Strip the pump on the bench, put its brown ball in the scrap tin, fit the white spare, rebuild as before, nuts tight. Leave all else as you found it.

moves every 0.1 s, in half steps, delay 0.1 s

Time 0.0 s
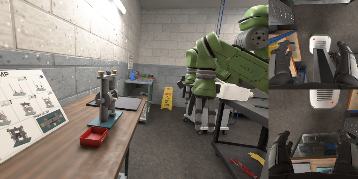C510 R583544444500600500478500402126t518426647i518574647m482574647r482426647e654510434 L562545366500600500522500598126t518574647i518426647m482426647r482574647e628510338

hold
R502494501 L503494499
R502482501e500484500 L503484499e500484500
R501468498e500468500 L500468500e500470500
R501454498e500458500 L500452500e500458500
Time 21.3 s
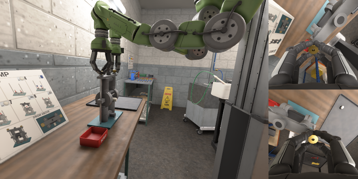C510 R471509457500600500470500596001t519492645i518509645m482507645r482491645e547462453 L462509410500600500589500546000t519508646i518492645m482492645r482508646e528473379

Lt499495497i501507497m501507497r501492496
Rt499501499i500497499m500498499r500502499 L503496499500502500500t500498499i500502499m500503499r500497499
R503498499500504500500t499494500i500504500m500506500r500496500 L503496499500504500500t500501500i500499500m500499500r500501500
R503498499500508500500t499490501i500508501m500510501r500492501 L503498499500510500500t500501500i500499500m500499500r500501500
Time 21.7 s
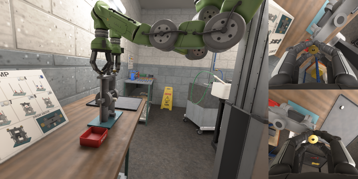C510 R471509457500600500471500596003t519491646i518510646m482508645r482490645e547462453 L462509410500600500589500545002t519509646i518491645m482491646r482509646e528473379

R503498499500518500500t500490501i500509501m500511501r500492501 L503498499500518500500t500502500i500499500m500498500r500501500
R503498499500542500500t500493501m500509502 L503498499500542500500t500502500i500498500m500498500r500502500
R503498499500570500500t500498500i500503500m500504501 L503498499500570500500t500506500i500494500m500493500r500506500
R503500499500594500500m500501500 L503498499500594500500t499508500i500492500m500491500r500507500
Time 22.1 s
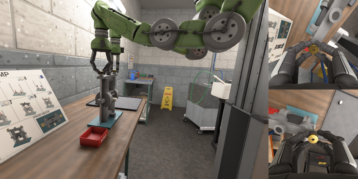C510 R470509457500600500492500600022t518481647i518519647m482519647r482482646e546463454 L462509410500600500597500525007t519511646i518488646m482489646r482512646e528472379

R504500500500606500500t500501500m500499500 L503498499500608500500t499508501m500491501r500507500
R504500500500612500500 L503498499500614500500t499503501i500497501m500496501r500503500
R503498497500616500500 L503498499500614500500m500500501
R503498497500616500500 L504498500500614500500t500499500m500501500
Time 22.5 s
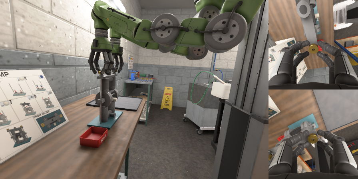C510 R471509457500600499563500577021t518481647i518519646m482519647r482481646e545467454 L462509410500600500587500450022t518519647i518482646m482480647r482519646e529468378

R503498499500616500500 L504500500500616500500
R503498499501614498500 L503500499500616500500
R503498499501614498500 L503498499500614500500
R501500498500614500500 L503498499500614500500
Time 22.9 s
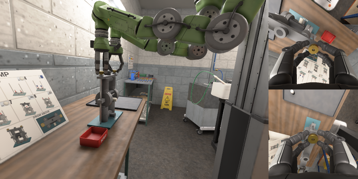C510 R471509457500600500600500505021t518481647i518519646m482519647r482481646e544471454 L462509410500600500522500402021t518518647i518482647m482481646r482519646e530465378

R503498499502614501500 L503498497500614500500
R503498499500614500500 L503498497500614500500e498494499
R503498499500614500500 L503498499500614500500e496502500
R503498499500616500500 L503498499500616500500e495504502
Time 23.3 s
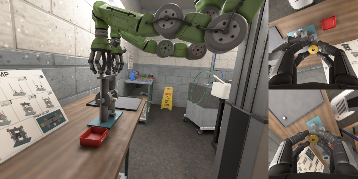C510 R471509457500600500572500430021t518481647i518519646m482519647r482481646e543474454 L462509410500600500444500417021t518518647i518482647m482481646r482519646e531461377

R503498499500616500500 L503498499500616500500
R503500497500614500500 L503500499500616500500e497500501
R503498497500614500500 L503498499500614500500
R503498499500616500500 L503498499500614500500
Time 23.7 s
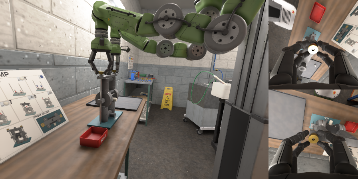C510 R471509457500600500497500400021t518481647i518519646m482519647r482481646e543475454 L462509410500600500401500486021t518518647i518482647m482481646r482519646e531461378

R503498499500616500500 L503496499502616501500
R504498500500614500500e505470502 L503498499502616501500e496512500
R503498499500614500500 L503498497499614502500e495522502
R503498499499616502500e496496500 L503500497499614502500e495514502
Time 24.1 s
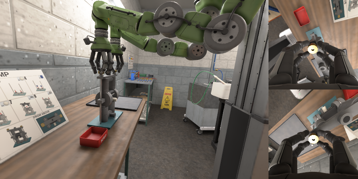C510 R471509457500600500425500434021t518481647i518519646m482519647r482481646e544472453 L462509410500600500423500564021t518518647i518482647m482481646r482519646e531460377

R503500499500616500500e497504501 L503502497500616500500e496506500
R502494501500616500500 L501496498500616500500
R503498499500616500500e493506501 L503500499500616500500e496498500
R503498499502616501500e496502500 L503498499500614500500e496504500
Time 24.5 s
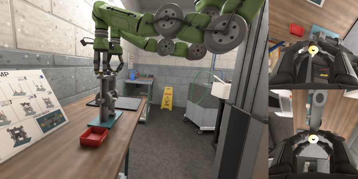C510 R471509457501600500401501512021t518481647i518519646m482519647r482481646e543472454 L462509410500600500495500600021t518518647i518482647m482481646r482519646e531461377

R503500499502612501500e504482500 L503498499500612500500e495506502
R503498499500596500500 L503498499500598500500
R503498497499576502500 L504500500500576500500
R504500500499544502500 L505502498500544500500
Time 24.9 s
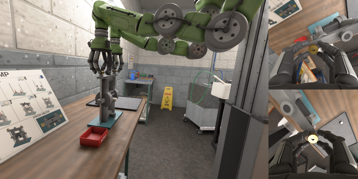C510 R471509457501600500434501576021t518481647i518519646m482519647r482481646e544470454 L462509410500600500564500577021t518518647i518482647m482481646r482519646e531461378

R503498499
R503498499500502500500
hold
Rt500503500i500498501m500496500r500502501 Lt500497500i500503500m500502500r500498500
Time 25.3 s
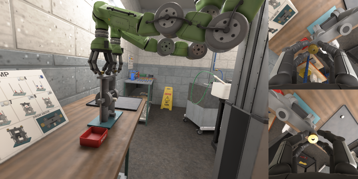C510 R471509457500600500445500584021t518481647i518519646m482519647r482481646e544472454 L462509410500600500573500568021t518518647i518482647m482481646r482519646e531461377

R503500499500498500500t500506500i500495501m500494500r500504501 L503498499502498501500t500495500i500505500m500505500r500496500
R503500499500494500500i500495500m500494500r500505500 L503498499502494501500t500495500i500505500r500496500
R503498499500490500500t500506500i500493500m500494500r500506500 L503498499500490500500t500495500i500505500m500505500r500496500
R503496499500482500500i500494500r500506500 L503498499500482500500t500496500i500505500m500505500r500496500
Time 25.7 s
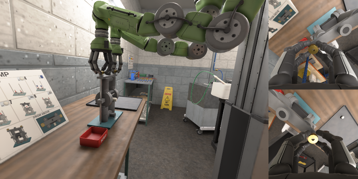C510 R471509457500600500443500582012t518487647i518515647m482513647r482485647e544472454 L462509410500600500571500570011t518513647i518486647m482486646r482515646e531461377

R503498499500462500500t500503498i500495498m500495498r500504498 L503498499500462500500t500497500r500496500
R503498499500440500500t500505497i500492496m500491496r500508496 L503498499500440500500t500499500i500501500m500501500r500499500
R503498499500414500500 L503498499500418500500t500496498i500505497m500506497r500496498
R503496499500396500500t500505498i500492497m500492497r500507497 L503498499500402500500t500493496i500510495m500510495r500491496
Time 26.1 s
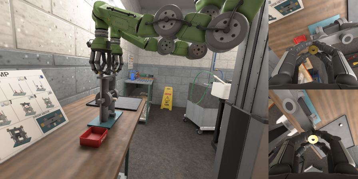C510 R470509457500600500414501551003t519490646i518510646m482508646r482490645e544470454 L462509410500600500537500593004t518510647i518490646m482488647r482512646e531463378

R503496499500386500500t500506498i500491496m500491496r500509497 L503498499500394500500t500491496i500512494m500513494r500489495
R504496500500384500500t500507498i500490496m500490496 L503496499500392500500t500493497i500510496
R504496500499384502500t499507497i500489495m500489495r500511495 L503496499500392500500
R504496500499386502500 L503496499500394500500
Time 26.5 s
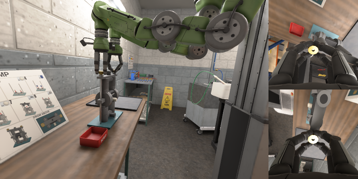C510 R471509457501600500402501482001t519492646i518509646m482507646r482491645e545467453 L462509410500600500471500596000t519508645i518493645m482490645r482510645e530466378

R504496500500384500500m500490495 L503496499500394500500t500493497i500510495
R503496499500384500500r500510496 L503496499500392500500
R503496499500384500500 L503496499500392500500
R504496500500384500500 L502496501500392500500
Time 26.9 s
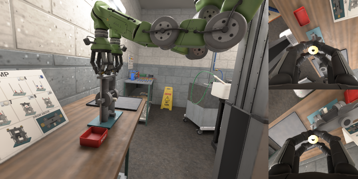C510 R470509457500600500447500415001t519492645i518509646m482507645r482491645e546463453 L462509410500600500412500548000t519507645i518493645m482490645r482509645e529471378

R504496500500384500500 L502496501500392500500
R504496500500384500500 L502496501500392500500
R504496500500384500500 L502496501500392500500
R503496499500384500500 L502496501500392500500
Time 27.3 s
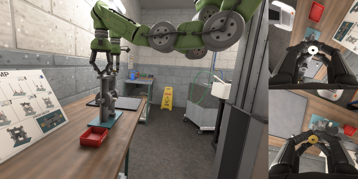C510 R471509457500600500527500404001t519492645i518509646m482507645r482491645e547459453 L462509410500600501404500473000t519507645i518493645m482490645r482509645e528474379

R502496501500384500500 L502496501500392500500
R504496502500384500500e488542501 L502496501500394500500e503468499
R502496501500384500500 L500496500500392500500
R503496499499384502500 L500496500500392500500
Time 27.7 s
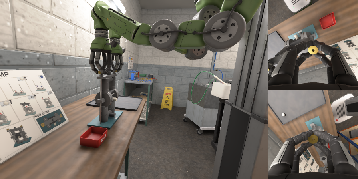C510 R471509457500600500589500455001t519492645i518509646m482507645r482491645e547459453 L462509410500600500449500414000t519507645i518493645m482490645r482509645e528473379

R502496501499382502500 L500496500500392500500
R502496501500384500500 L501496498500392500500
R502496501500384500500 L501496498500392500500
R503496499500384500500e488532501 L501496498500392500500e503472497
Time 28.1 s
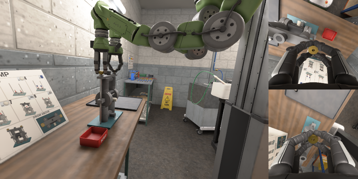C510 R471509457500600500593500536001t519492645i518509646m482507645r482491645e547458453 L462509410500600500524500403000t519507645i518493645m482491645r482509645e528474379

R503496499500384500500 L501496498500392500500
R503496499499384502500 L501496498500392500500
R503496499500384500500 L501496498500392500500
R503496499500386500500 L503496499500392500500
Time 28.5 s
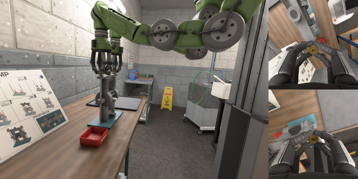C510 R471509457500600500526500597001t519492645i518509646m482507645r482491645e547460453 L462509410501600500590499456000t519507645i518494645m482491645r482510645e528473379

R503496499500402500500 L503496497500392500500
R503496499500424500500e490532502 L503496497500396500500e505478498
R503496499500456500500 L503496499499408502500
L503496499499426502500
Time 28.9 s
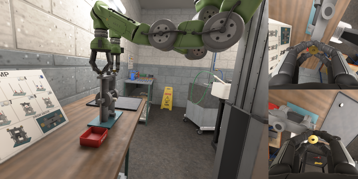C510 R471509457500600500473500596001t519492645i518509645m482507645r482491645e547460453 L462509410501600500598499520000t519507645i518494645m482491645r482510645e528473379

Rt500505498i500491496m500492496r500508496 L503496499502456501500
Rt500504498i500493497m500494497r500506497 L503496499502482501500
hold
hold
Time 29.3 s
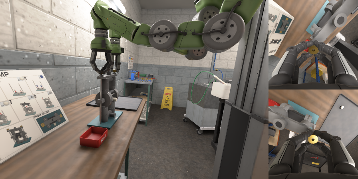C510 R471509457500600500470500596001t519492645i518509646m482507645r482491645e546462453 L462509410500600500589500546000t519507645i518494645m482491645r482510645e528473379

hold
hold
hold
R503494499
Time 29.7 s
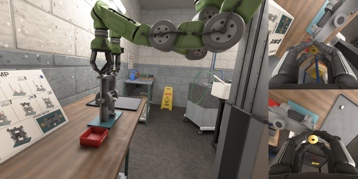C510 R471509457500600500471500596001t519492645i518509646m482507645r482491645e546462453 L462509410500600500589500546000t519507645i518494645m482491645r482510645e528473379

hold
hold
Ri500493497 L504496500500502500500i500509496m500510496r500490496
R503494499499502502500t499500500i500497499m500498499r500503499 L504496500500504500500t499499499i500504498m500506498r500494498
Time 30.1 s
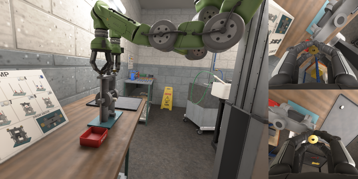C510 R471509457501600500471500596001t519492645i518509646m482507645r482490645e546462453 L462509410500600500589500546000t519507645i518494645m482491645r482510645e528473379

R503494499499508502500t499494500i500504500m500505500r500496500 L503496499500508500500t499506501i500495501m500497500r500502500
R503494499500518500500t499491501i500509501m500510501r500492501 L503496499500518500500t499511502i500489502m500491501r500508501
R503496499500542500500t499491501i500509501m500510501r500491501 L503496499500542500500t499511502i500488502m500490501r500508501
R503500499500570500500i500507501m500508501 L503498499500570500500t500508501i500490501m500491501r500508501
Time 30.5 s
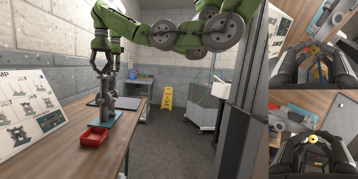C510 R470508457500600500480500598014t518485646i518515646m482514646r482485646e546463454 L462509410500600500593500536012t519514646i518487646m482486646r482515646e528473379

R503502499500594500500t500498500i500503500m500503500r500497500 L503500499500594500500t500503500i500496500m500497500r500503500
R503500499500608500500m500501500 L503500499500608500500r500501500
R503500497500612500500 L503500497500612500500t500499500i500501500m500501500r500499500
R503498497501616498500 L503498497500614500500
